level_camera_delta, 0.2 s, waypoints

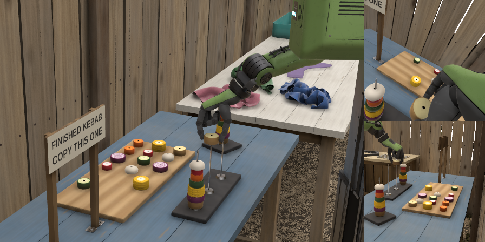R 103 618 1551, -6 98 -21, -96 0 28, 23, tips 15 21 124, 15 72 126, 6 45 62, -10 43 56. Base. Camera 802, 1 35 94, 100 -3 0

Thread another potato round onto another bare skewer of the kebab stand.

R500537500493507503485t500508498i501491499m500500500r500500500 B500500500
